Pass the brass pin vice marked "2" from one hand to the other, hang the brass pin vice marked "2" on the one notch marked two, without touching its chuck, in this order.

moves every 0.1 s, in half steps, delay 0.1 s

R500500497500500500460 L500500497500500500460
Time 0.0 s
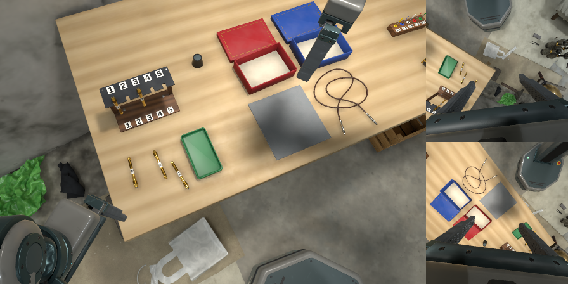C569 R554621346500600500457500410128e634533332 L456632249500600500458500409128e473566165

R502504497500500503460 L502504501500494500460
R507510493501500508460 L505510506502486501460
R518524486503502517460 L512520518505468504460
R529540477503504527460 L519530531508450503460
R531544473502504528480 L523534534509444504471
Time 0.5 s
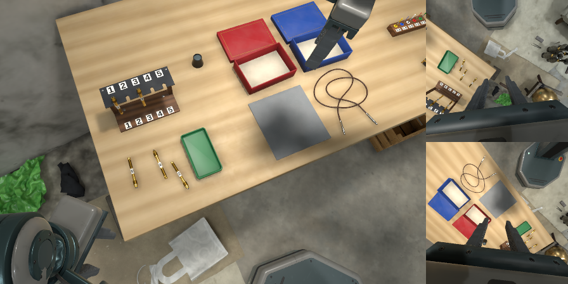C569 R556623345493600501457498410040e640536333 L457634251499600501469501405035e473566166

R525538476501502526500 L521528530509454501500
R517528480502502518500e576594508 L514520522507464500500
R511524481501502516500e560580502 L507518517507470500500
R510522483501502513500e554562497 L507518515506472502500
R511522485501502513500e549538491 L509518514506472502500
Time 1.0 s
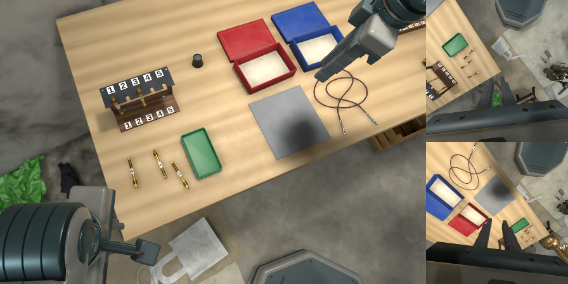C569 R561631341475597503456491411030e660556336 L461639258496600506502506400019e474569168

R513526482503498517500e551498477 L515522521507464500500
R514532478504492522500e554452463 L519532531510450500500
R513534472507486527500e553432454 L524540539513438499500
R503528472513470527500 L528544547516426499500
R487520473521454525500 L530548551518418496500
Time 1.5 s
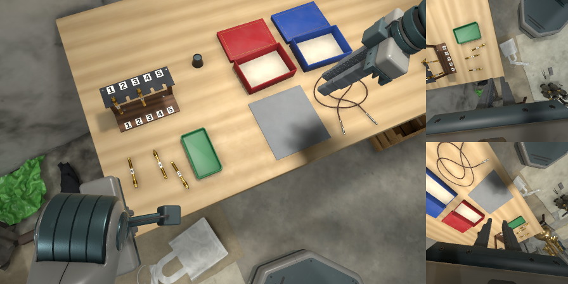C569 R564638336459591504463487408030e671554330 L465646264493599511538513408019e475571171

R469512475529438521500 L532552555521414495500
R458508477534430517500 L532554555522414494500
R452504478539428518500 L532552555523416492500
R452504478542430518500 L530550554524416490500
R453502476545430520500 L532552555525416489500
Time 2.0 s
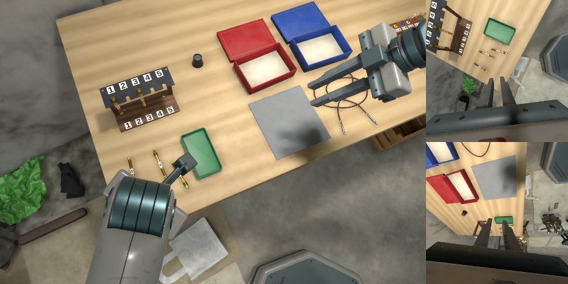C569 R556640331443582500517513402030e674557329 L474658278486597520589521460019e478579180

R454502475548432519500 L532552555527414487500
R453502476549434521500 L532552555528416485500
R453502476549434521500 L532550555528416485500e531538547
R453502476552436520500 L531552552529420484500
R455502477554438521500 L529552548526426484500
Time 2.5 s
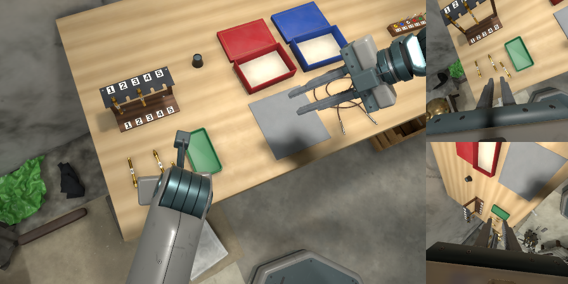C569 R547640327432573497554547431030e672562332 L480669290481594528597513521019e482587186

R454504475555440522500 L522558541522440486500
R453502476557442524500 L512556531517456490500
R456502476555448522500 L504556522511476495500
R461500479551454522500 L496554512
R470500483540464516500 L495542506503498500500
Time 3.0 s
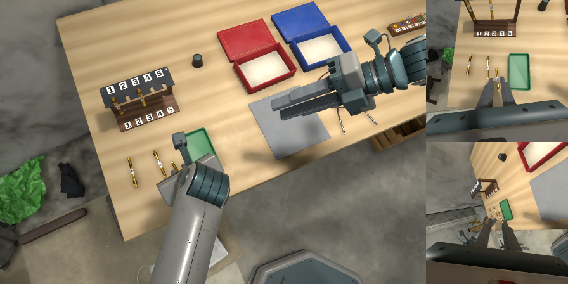C569 R537641322422562494562578491030e668571335 L484683298477592533583501556019e488599193

R479500488528476513500 L496528502
L497514500
R495500494505496504500 L498506499
hold
hold
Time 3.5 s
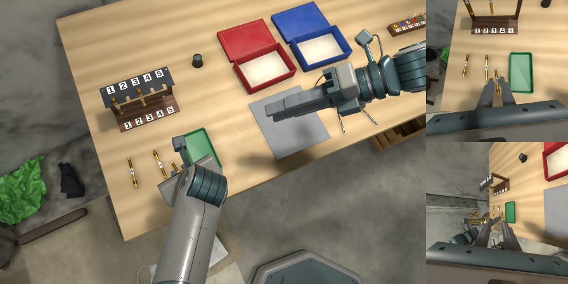C569 R534641320419558493557582508030e667573336 L484686299477591533583500556019e489601194

hold
hold
hold
R496502495 L495500496
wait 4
L500510497
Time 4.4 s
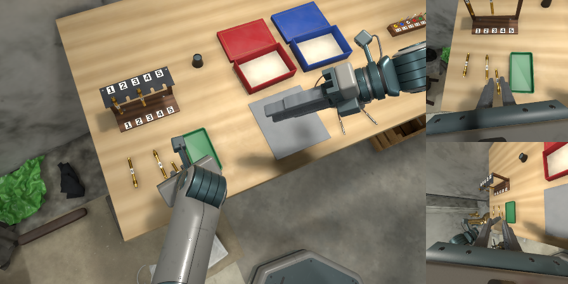C569 R534641320419558493557582508030e667574336 L483686298477591533583500556019e489601194

L498522496
L498534496500502500500
L497540498
L497534498
L497524498
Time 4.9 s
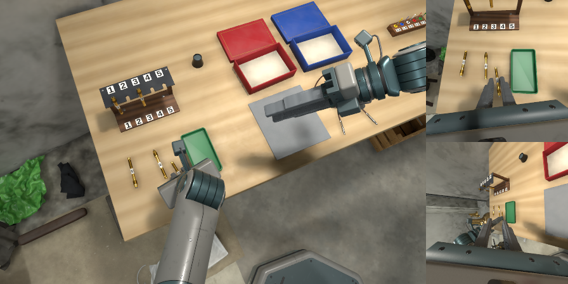C569 R534641320419558493557582508030e667574336 L483693298478592533583500555019e490606194

L500512497
hold
hold
L498500499
hold
L498500499500500500481
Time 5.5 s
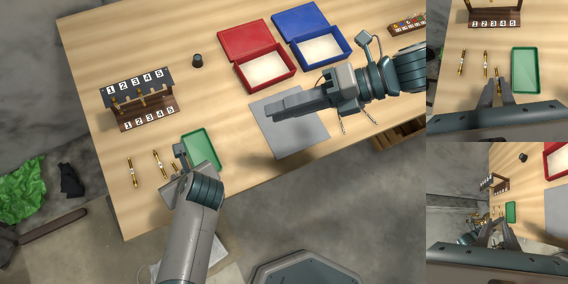C569 R534641320419558493557582508030e667574336 L483694298478591534583500555019e490607194

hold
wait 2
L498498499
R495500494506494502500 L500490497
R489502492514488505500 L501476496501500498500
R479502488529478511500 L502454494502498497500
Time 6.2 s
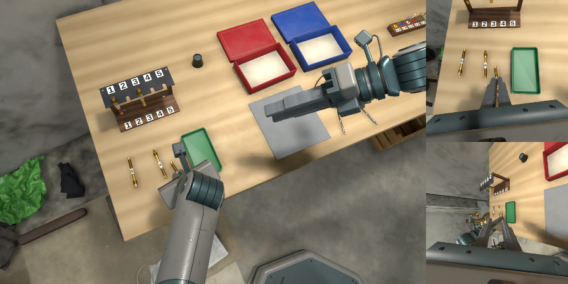C569 R534641320419558492557582509030e667574336 L483694298477591534583500555007e490606194

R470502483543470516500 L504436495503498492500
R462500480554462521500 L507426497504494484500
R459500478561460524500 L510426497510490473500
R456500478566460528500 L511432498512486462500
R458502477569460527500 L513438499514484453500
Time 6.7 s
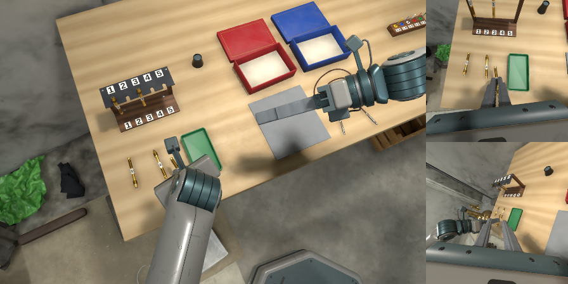C569 R527641317413548490537576553030e663584338 L485678298486592537580488559007e484599188

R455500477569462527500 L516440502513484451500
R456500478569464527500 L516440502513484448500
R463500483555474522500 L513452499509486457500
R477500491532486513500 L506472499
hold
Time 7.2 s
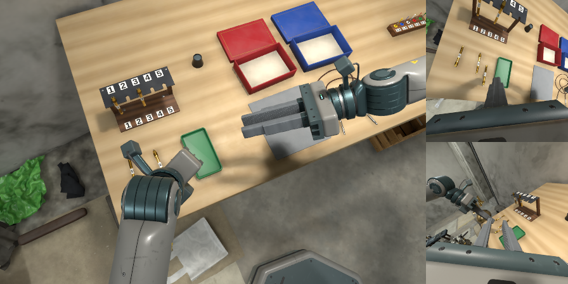C569 R518641312408536487505544590030e659595339 L488666298514588545562457565000e481601182

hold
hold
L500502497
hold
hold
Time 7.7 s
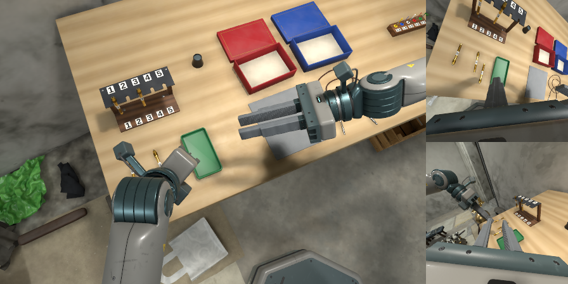C569 R518641312407535487503542591030e659595339 L488665298515588545561456565000e481602182

L496510499498506506519
L492524501495512514500
L486546502489522526500
L479566502483530537500
L475576504480536542500
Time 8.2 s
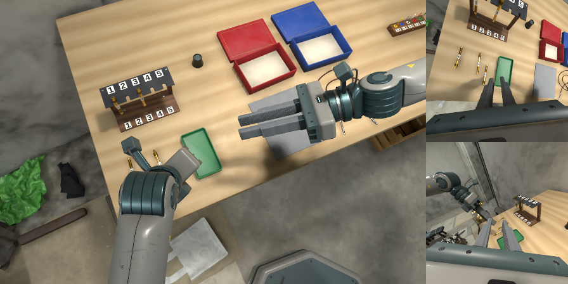C569 R518641312407535488504542591030e659595339 L486672298508592538574469559019e484601187

L473580503477538542500
L476578502479534536500
L480574500481528530500
L487566501488518521500
L493554500
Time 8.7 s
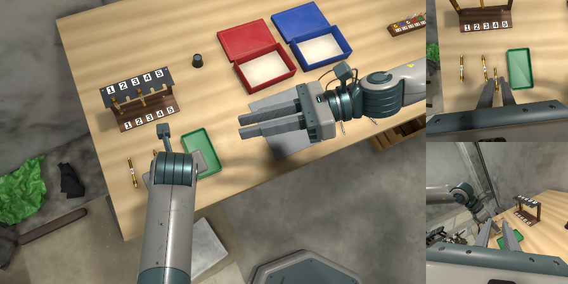C569 R518641312407535488504542591030e659595339 L482689300491597524591498541019e495605200

L497538498
L500524497
hold
L500504497500500500500
hold
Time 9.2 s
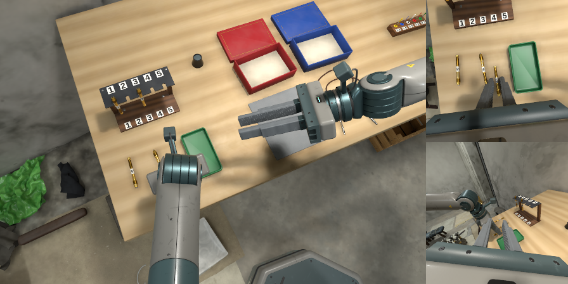C569 R518641312407535487504542591030e659595339 L481695300490597523592500540019e497608201

hold
L498502499
L498504499
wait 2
L498504499500500500481
hold
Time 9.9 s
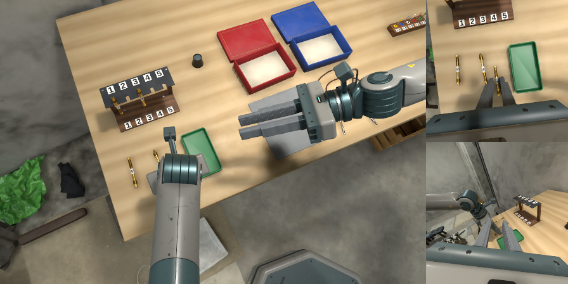C569 R518641312407535487504542591030e659595339 L481695300490597523592500540007e498608201

hold
hold
R496500499502500501500 L500502497
R492500497506498502500 L500494497
R487500493515494506500 L501482496
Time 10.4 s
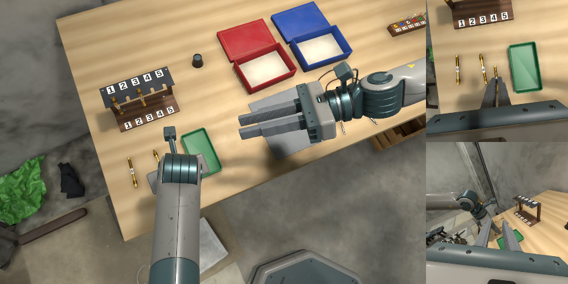C569 R518641312407535488503541591030e659596339 L482695300490597523592500540006e497608201

R480498490529488511500 L501460496501500498500
R472500487544482517500 L502440494502498494500
R464498484557478524500 L504428495505494486500
R460498481565478527500 L510428497506488477500
R458498480568480529500 L512434497509484467500
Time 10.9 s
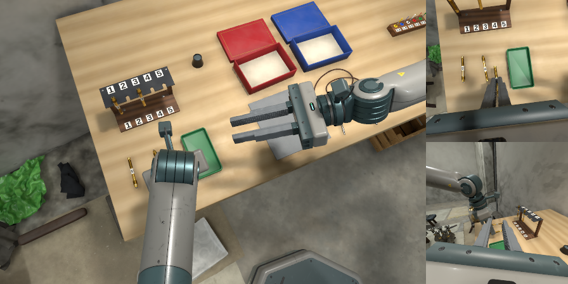C569 R513641310405527486489512599030e657601338 L482684299494597525590495542006e494603199

R458500480571482529500 L517440497509480460500
R458500480572482530500 L517444497510478455500
R458498480571484531500 L520444497509476453500
R461498482566488528500 L520446497508476451500
R467500484559492525500 L520444497505478452500
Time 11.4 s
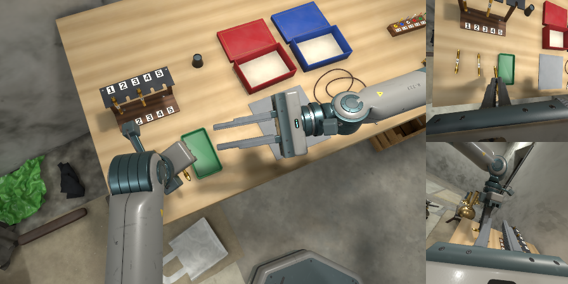C569 R503641305402512483479450584030e650619335 L486669299522592534573462556006e488601192

R475498487545494520500 L521444498503480451500
R483500490529496514500 L518442498501480451500
L517442497499482450500
R495498494506500502500 L517440497499482450500
R498498496 L518442496496484450500
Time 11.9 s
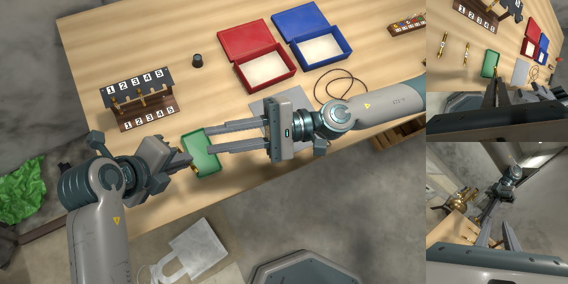C569 R500641304402506482483430570030e648626333 L491656299549577540544438565006e488602192

L518440496495486449500
L519440494492488450500
L518440496492488450500
L516444494489490453500
L514448495490492459500
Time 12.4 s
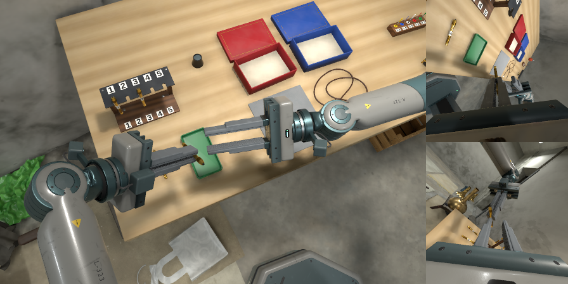C569 R500641304402506483483430570030e648626333 L494644299569558542514432572006e491601196

L512460494492496470500
L510474493495498479500e546470553
L507486493e532480535
hold
L502498494498500499500
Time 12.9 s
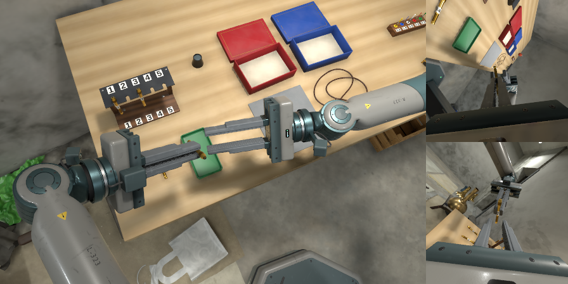C569 R500641304402506483483430570030e648626333 L496637298578546542498434575006e499596207

L502500494
hold
R497500498
R491500496
R480500493
R470500491
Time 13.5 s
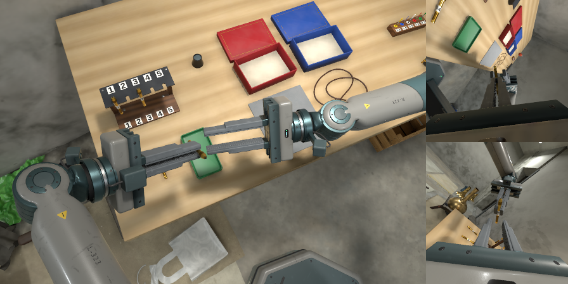C569 R499641304402507482483430570030e646626333 L496637298578546542498434575006e500595207

R460500491
R458500490
R463500490
R471500492
R481500496500500500500
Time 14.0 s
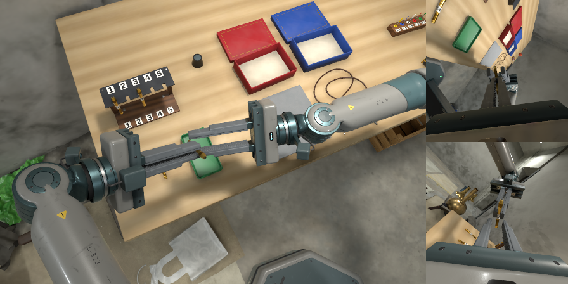C569 R491642302402506482483430570030e638627335 L496637298578546542498434575006e500595207

R490500497
hold
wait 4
R500496497
hold
hold
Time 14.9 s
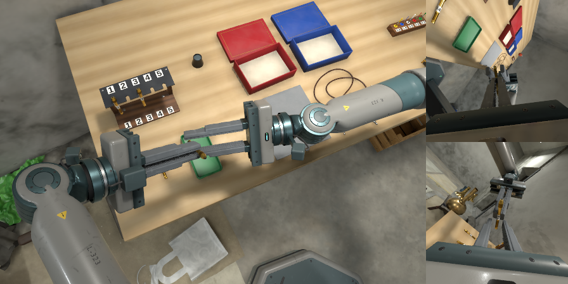C569 R490642302402506482483430570030e637627335 L496637298578546542498434575006e500595207

hold
R498500496500500500470
hold
hold
hold
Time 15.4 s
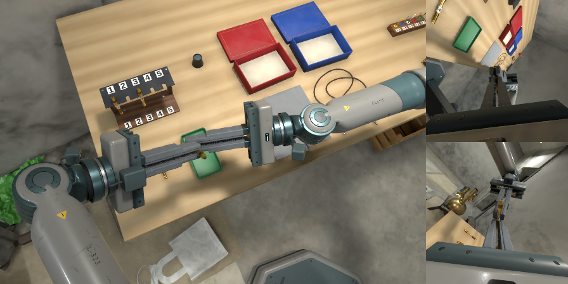C569 R490642302402506482483431570007e637627335 L496637298578546542498434575006e500595207

hold
hold
L502500494500500500528
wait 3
L499496492
L491490486e489500487
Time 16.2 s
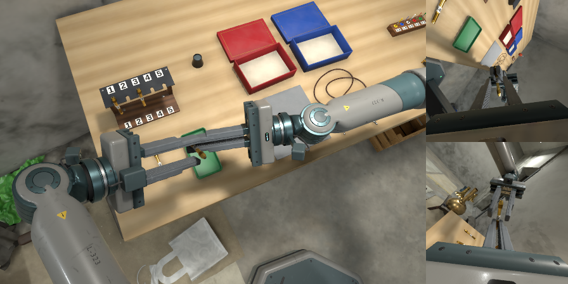C569 R490642302402506482483430570007e637627335 L496637298578546542498434575034e500595207

L478480472e465508463
L466470451
R494502498498502499500 L461462428
R489504502495506496500 L464454410
R481512509489514495500 L470454402
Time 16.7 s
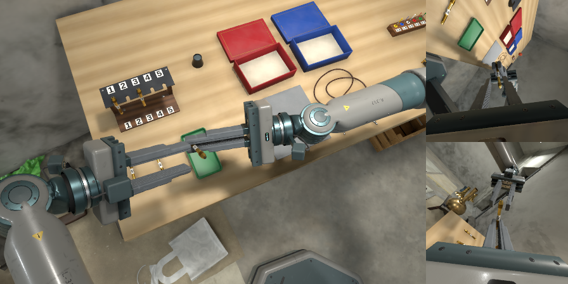C569 R490642302402506483483431570007e636627335 L490631289578547542499435576034e485600189

R472522515484524491500 L473454404
R465532522478532489500e465528490 L478460418
R457538528472538487500 L483470438
R455544532469544488500 L488482462
R454546533468546489500
